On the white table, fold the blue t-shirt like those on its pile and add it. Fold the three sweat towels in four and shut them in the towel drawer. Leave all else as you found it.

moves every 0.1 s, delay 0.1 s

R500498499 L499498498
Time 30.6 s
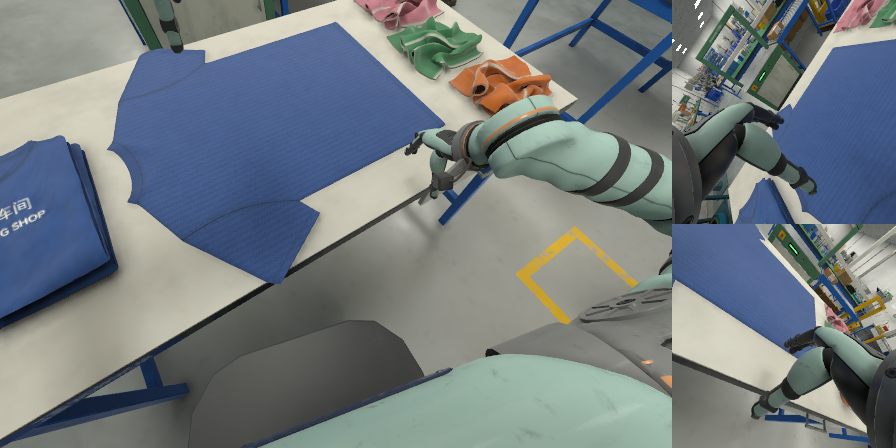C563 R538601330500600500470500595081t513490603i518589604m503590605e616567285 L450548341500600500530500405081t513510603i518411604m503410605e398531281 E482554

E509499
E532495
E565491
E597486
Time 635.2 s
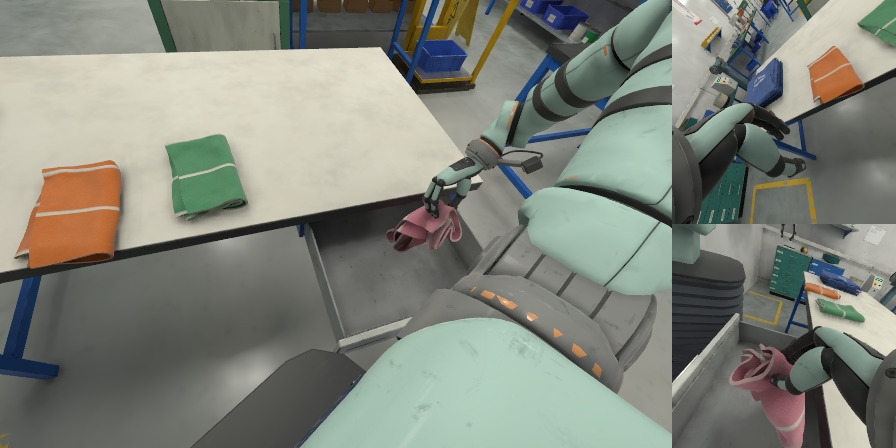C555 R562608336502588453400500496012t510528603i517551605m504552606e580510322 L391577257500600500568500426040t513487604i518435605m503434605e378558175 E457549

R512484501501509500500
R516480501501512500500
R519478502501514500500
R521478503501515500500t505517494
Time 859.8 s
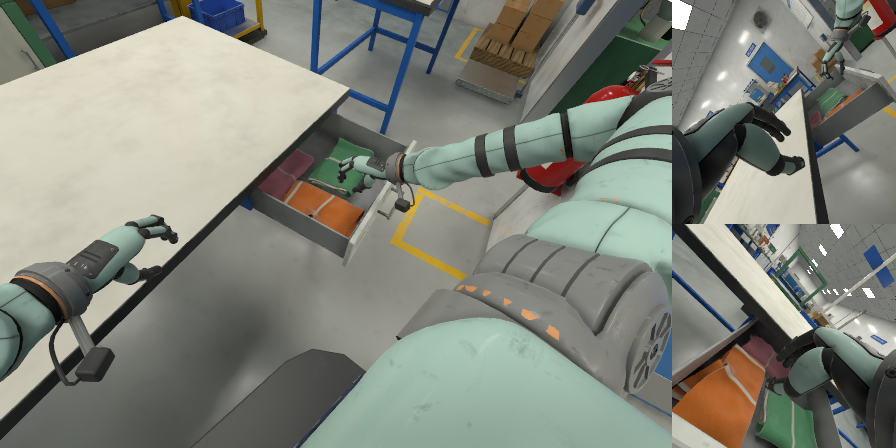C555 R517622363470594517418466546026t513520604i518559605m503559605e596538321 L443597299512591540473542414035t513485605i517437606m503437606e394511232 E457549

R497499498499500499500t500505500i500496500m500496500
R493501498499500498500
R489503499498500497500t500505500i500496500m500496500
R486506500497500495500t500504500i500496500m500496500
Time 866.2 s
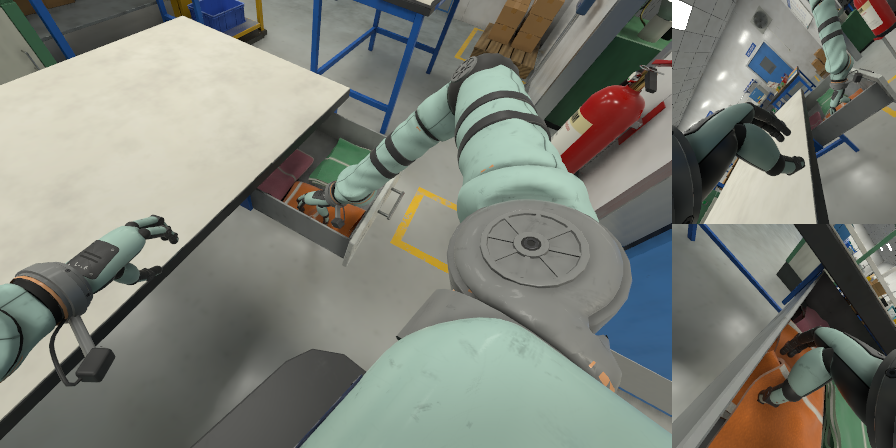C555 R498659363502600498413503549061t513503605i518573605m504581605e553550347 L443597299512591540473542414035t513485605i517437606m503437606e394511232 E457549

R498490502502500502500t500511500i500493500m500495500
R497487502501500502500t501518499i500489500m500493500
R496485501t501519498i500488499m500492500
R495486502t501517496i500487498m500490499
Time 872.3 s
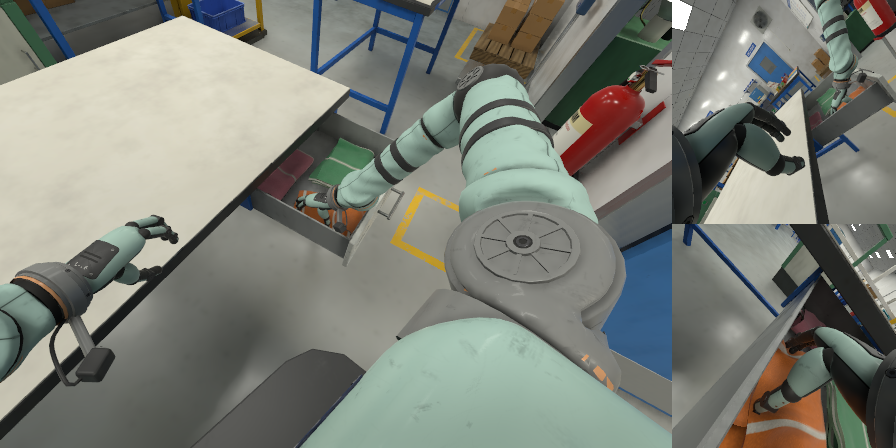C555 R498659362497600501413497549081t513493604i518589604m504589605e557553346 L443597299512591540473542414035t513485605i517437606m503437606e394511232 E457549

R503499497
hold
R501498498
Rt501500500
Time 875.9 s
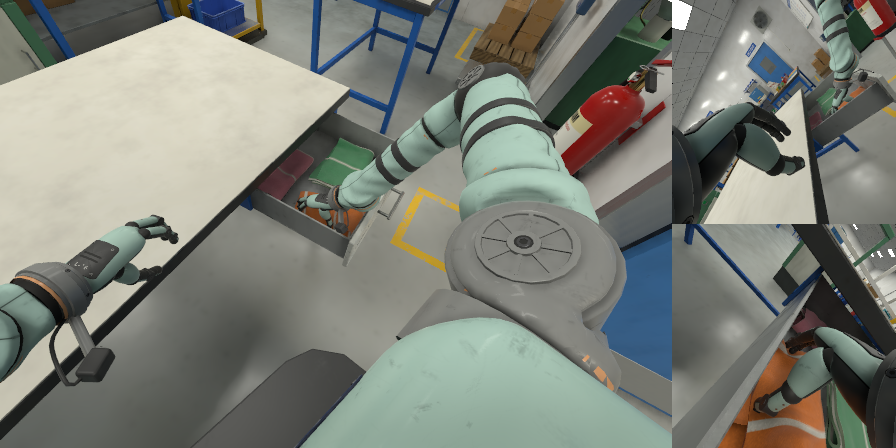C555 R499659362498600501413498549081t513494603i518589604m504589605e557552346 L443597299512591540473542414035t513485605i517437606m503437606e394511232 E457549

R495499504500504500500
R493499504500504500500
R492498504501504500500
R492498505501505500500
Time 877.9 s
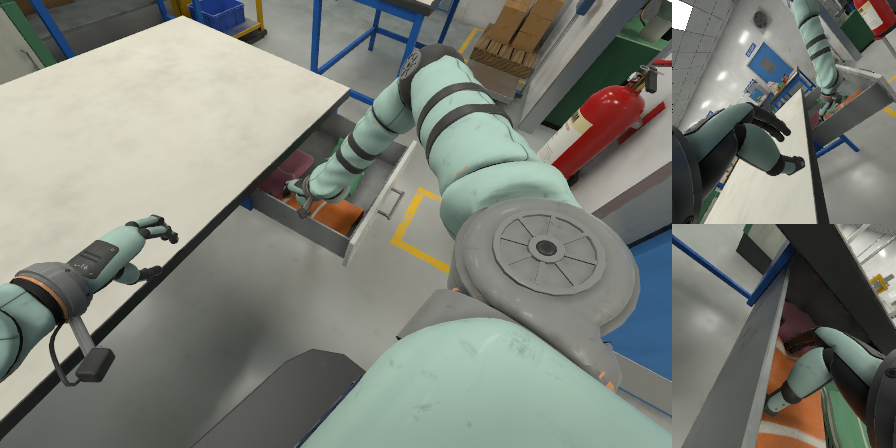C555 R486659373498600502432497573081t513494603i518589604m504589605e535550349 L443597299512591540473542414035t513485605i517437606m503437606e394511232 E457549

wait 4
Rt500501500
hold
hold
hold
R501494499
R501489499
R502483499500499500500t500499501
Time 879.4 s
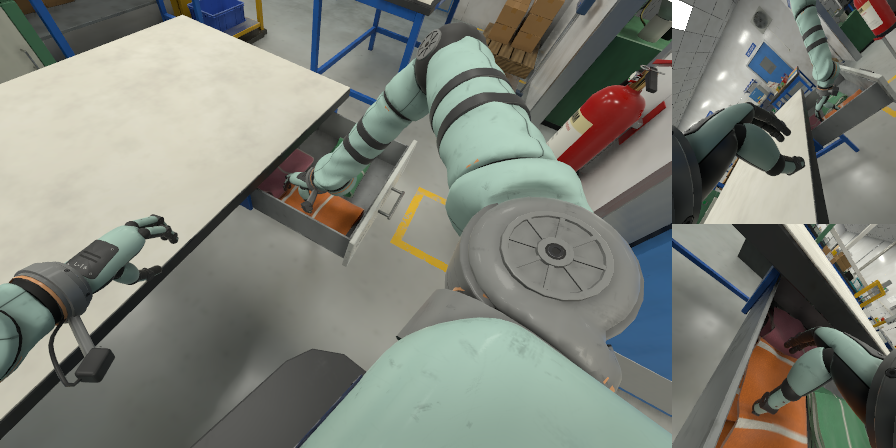C555 R488650372497600503429496571081t513491604i518589604m504589605e540543349 L443597299512591540473542414035t513485605i517437606m503437606e394511232 E457549

R515476498500494501500
R516477498501494501500
R516477498501493501500
R516478497501493501500
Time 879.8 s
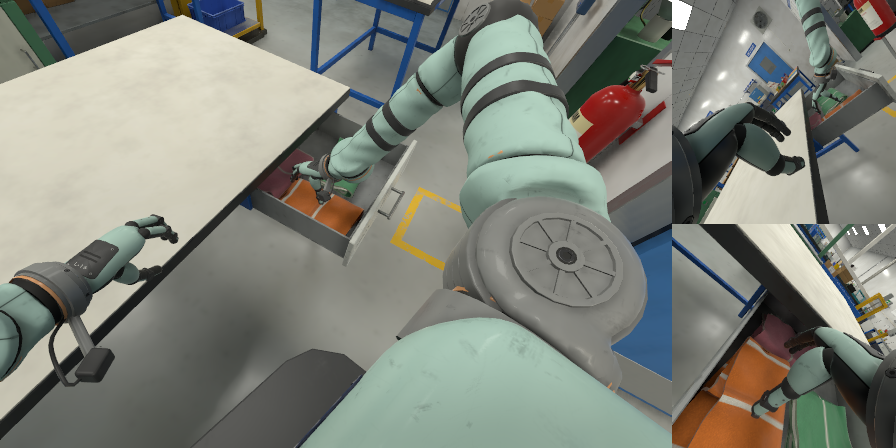C555 R494640372496600504423495564081t513490604i518589604m504589605e550535347 L443597299512591540473542414035t513485605i517437606m503437606e394511232 E457549

R516479495501494502500
R516481495501495502500
R514483496501496502500
R511486496501497502500
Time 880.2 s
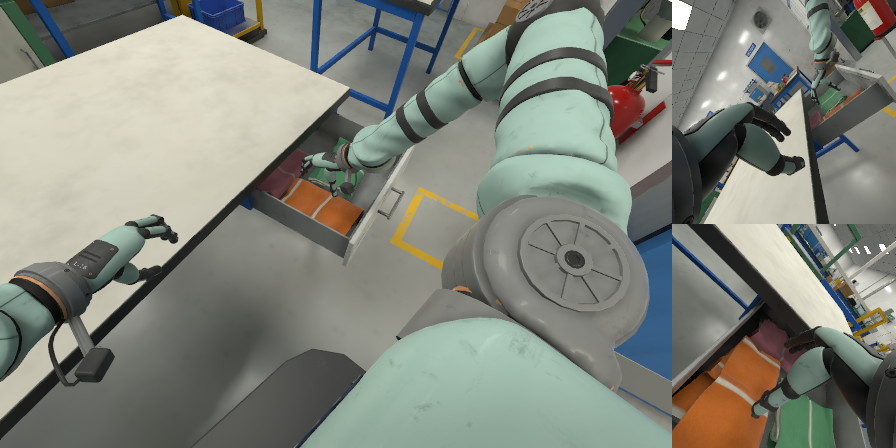C555 R501632371493600505418491556081t513490604i518589604m504589605e563530342 L443597299513591540473542414035t513485605i517437606m503437606e394511232 E457549

R508490497501497501500
R504494498
hold
hold
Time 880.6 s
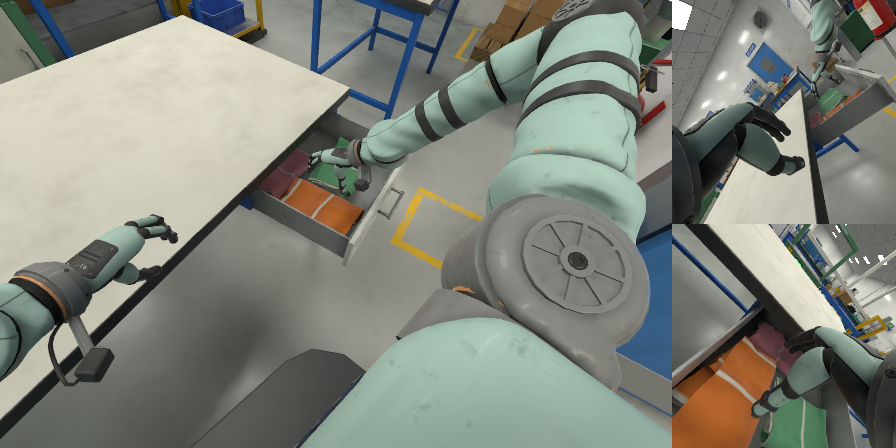C555 R504628370491599506416489553081t513490604i518589604m504589605e570529339 L443597299512591540473542414035t513485605i517437606m503437606e394511232 E457549

hold
L503497498500501498500
R500498498 L509493497500503492500
L515487496499504485500
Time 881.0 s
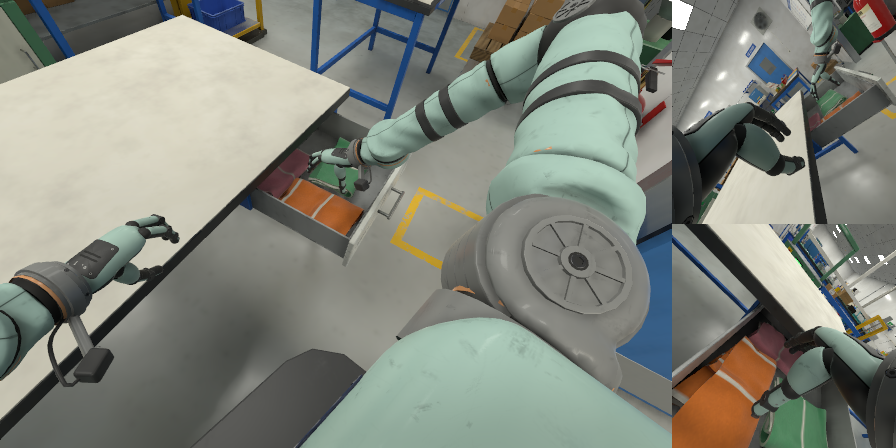C555 R504628370491599506416489553081t513490604i518589604m504589605e570529339 L444596299516590540473543414035t513485605i517437606m503437606e394511231 E457549

L518481493499506480500
L516475490498508477500e475525472
L507472486497509477500e474529462
L494473482495507481500
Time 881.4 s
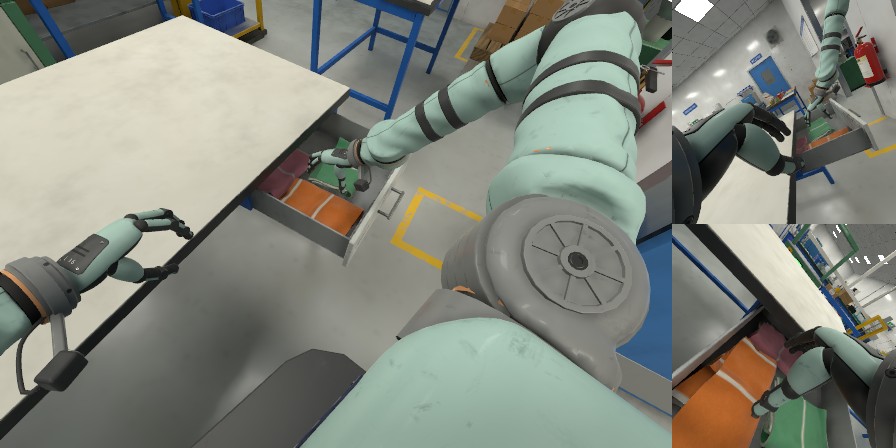C555 R504628370491599506416489553081t513490604i518589604m504589605e569529339 L452587296546582534479548415035t513485605i517437606m503437606e385519222 E457549

L476479478492503488500
L457488475489497495500e483534435
L440498473486488502500e492527433
L424507470483479509500e501518433
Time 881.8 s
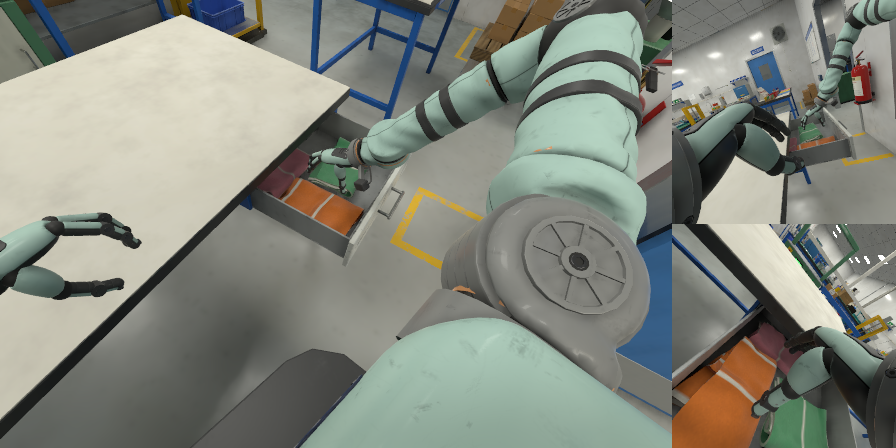C555 R504628370491599506416490553081t513490604i518589604m504589605e570528339 L439580286557579524486538409035t513485605i517437606m503437606e377530198 E457549

L412510465481471515500e510509437
L406507460481465518500e514498444
L407500456484461520500e518491453
L414491454488462520500e519488461
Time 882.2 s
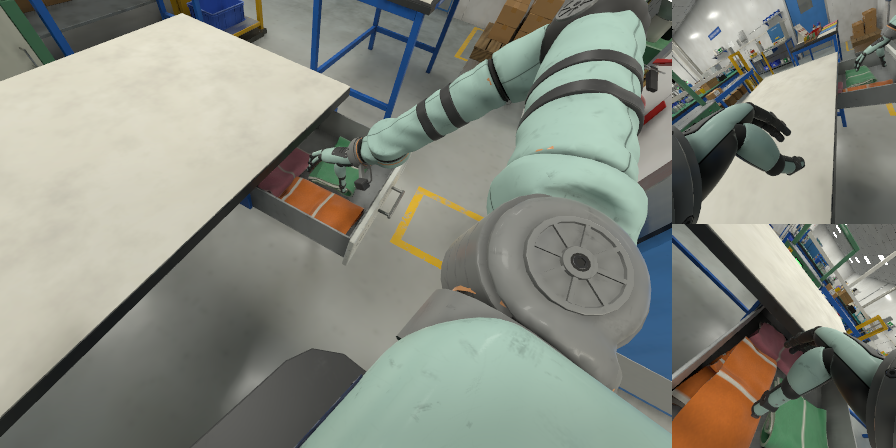C555 R505627370491599506416489553081t513490604i518589604m504589605e570528339 L399584270527594520525513404035t513485605i517437606m503437606e380534170 E457549

L427485456492466519500e517489472
L445482463494472517500
L463484473496480513500
L481490486498489508500
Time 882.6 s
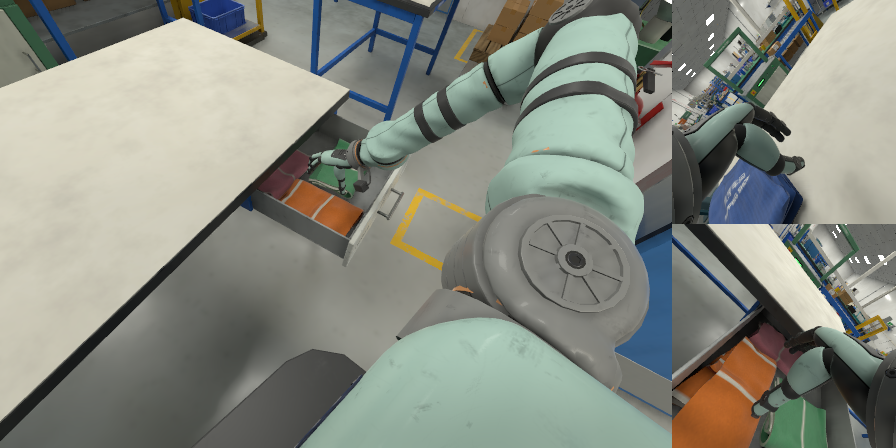C555 R504629371491599506416489553081t513490604i518589604m504589605e569529340 L369579253494599514563515424035t513485605i517437606m503437606e388529156 E457549

L493495495
hold
hold
hold
hold
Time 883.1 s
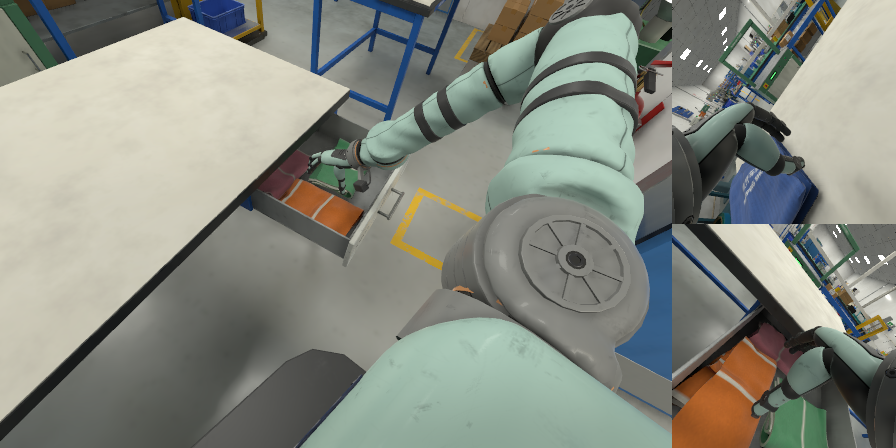C555 R504629370491599506416490553081t513490604i518589604m504589605e569529340 L365577251488599512567517428035t513485605i517437606m503437606e389527154 E457549

Re504505499 L501499499
hold
hold
hold
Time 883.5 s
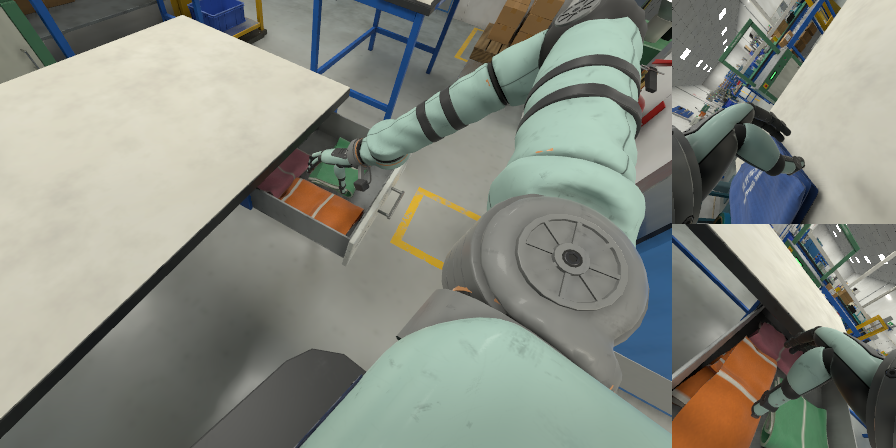C555 R504628370491599506416490553081t513490604i518589604m504589605e571530339 L365577251488599512567517428035t513485605i517437606m503437606e389527154 E457549

hold
R499502501t500501500i500496501m500498500
R497505504499499499500t500507501i500489501m500492500
R495509506t500511501i500485501m500488500
R492512507499499499500t500513500i500492500m500488500
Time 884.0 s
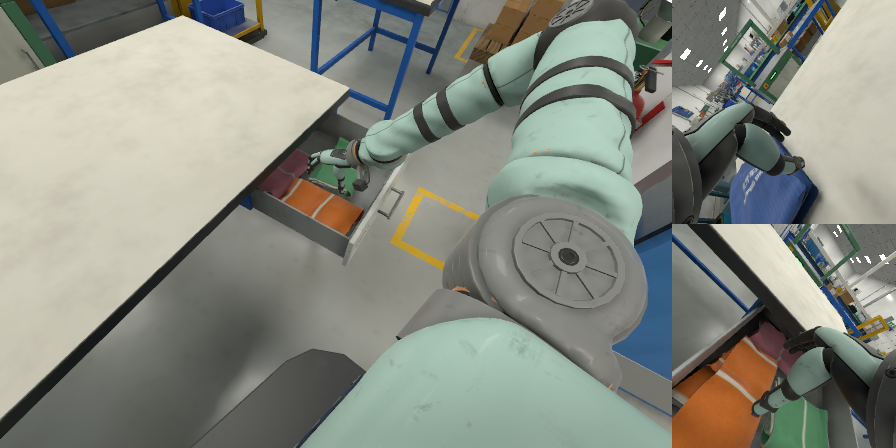C555 R504629371492600505415490553081t513492604i518584605m504587605e569531340 L365577251488599512567517428035t513485605i517437606m503437606e389527154 E457549

R491514508499498498500t500505500i500495500m500495500
R491515509499498498500t500504500i500498500m500495500
R491516508499498498500t500504500i500496500m500498500
R490516507t500509500i500494500m500497500
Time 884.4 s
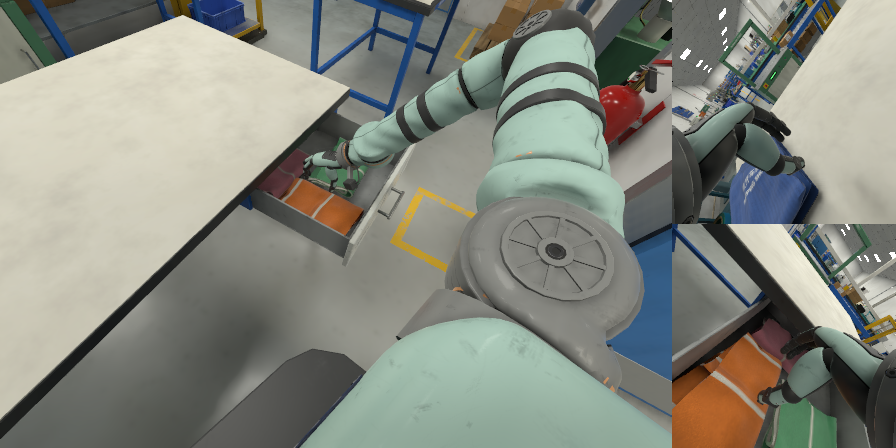C555 R499637376495600502414494550059t513503605i517574605m504575605e561538345 L365577251488599512567517428035t513485605i517437606m503437606e389527154 E457549

R489516507500499499500t500501500i500499500m500499500e481513507
R489516507500499498500t500499500i500501500m500499500
R489516506499500498500i500503500
R488517506499500498500
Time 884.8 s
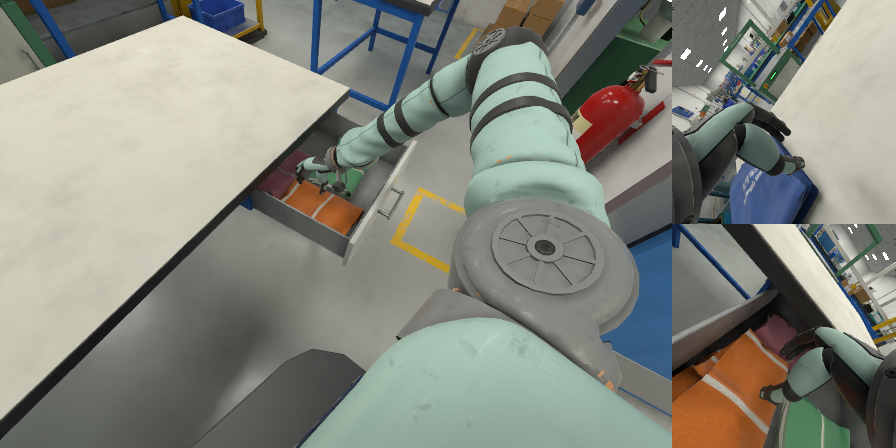C555 R495644379497600501413497549053t513507605i517571605m504574605e555542347 L365577251488599512567517428035t513485605i517437606m503437606e389527154 E457549

R489517506
R492518504500500499500
R496517502
R499515500
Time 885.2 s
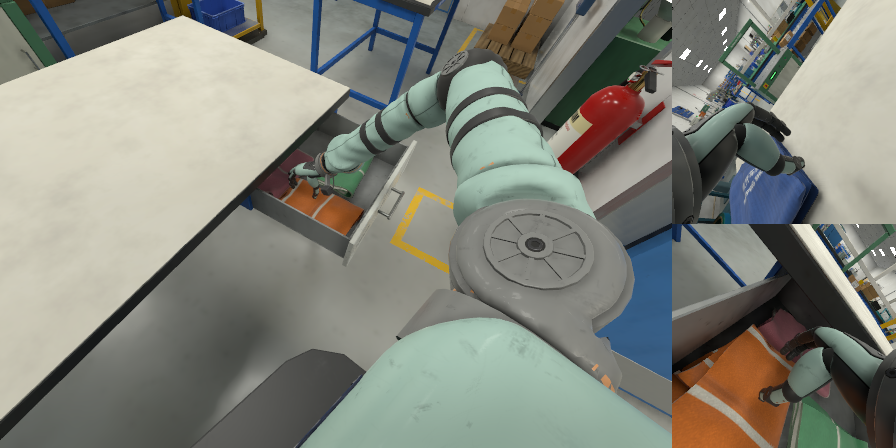C555 R490653381499600500413500549055t513506605i517573605m504573605e549551348 L365577251488599512567517428035t513485605i517437606m503437606e390527154 E457549

R500512500
R500508499
R500504499
hold
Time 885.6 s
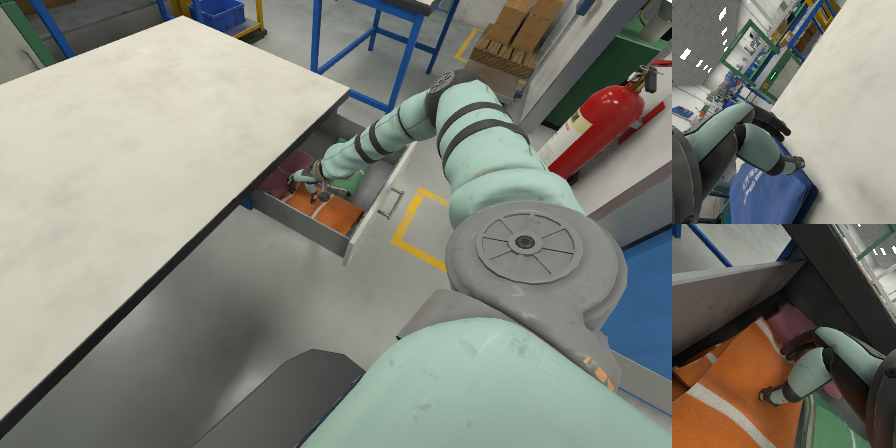C555 R489659381500600500413500549055t513505605i517573605m504573605e548557348 L365577251488599512567517428035t513485605i517437606m503437606e389527154 E457549

hold
R504499497
R507499496
R509499495
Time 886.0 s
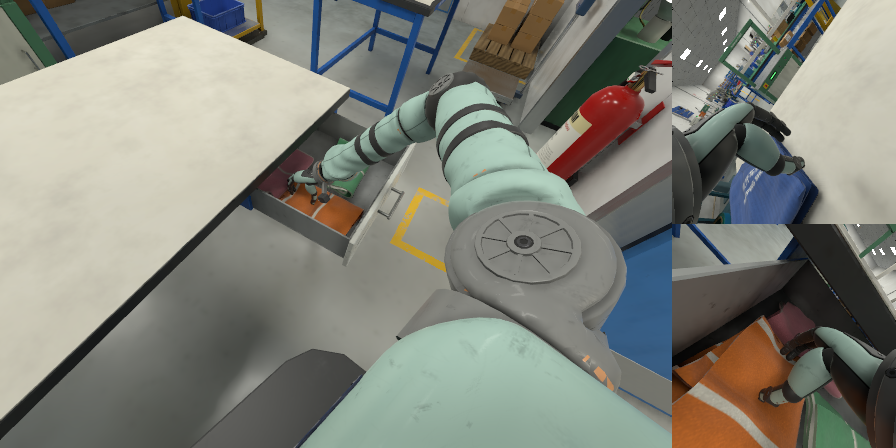C555 R490660381499600500413499549056t513505605i517573605m504573605e548557348 L365577251488599512567517428035t513485605i517437606m503437606e389527154 E457549

R509499495t499500500i501500500
R509499495
R508499495
R505500496
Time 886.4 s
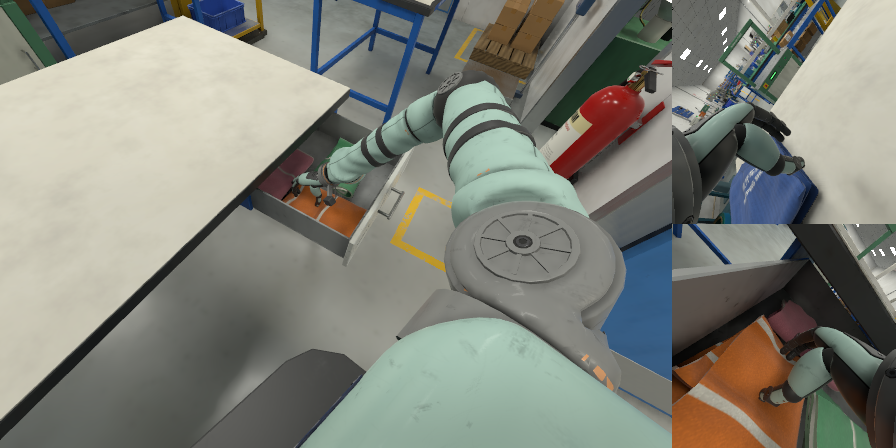C555 R493659380499600500413499549055t513506605i518574605m504574605e551556348 L365577251488599512567517428035t513485605i517437606m503437606e389527154 E457549

Ri500499501m499499501
hold
Rt500499500
R500498500t501499500i500499500m500499500
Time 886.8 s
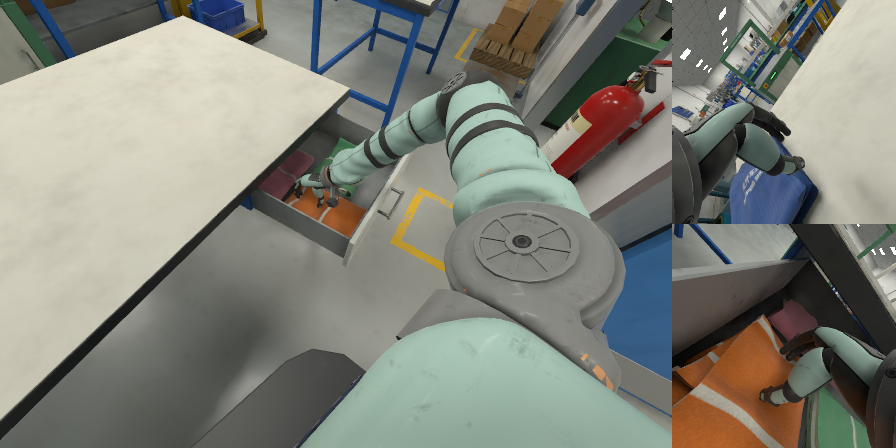C555 R494660379499600500413499549055t512506605i518573606m503573606e552556347 L365577251488599512567517428035t513485605i517437606m503437606e389527154 E457549

R499493501
R498488501501500502500
R496488502
R495492503501500501500
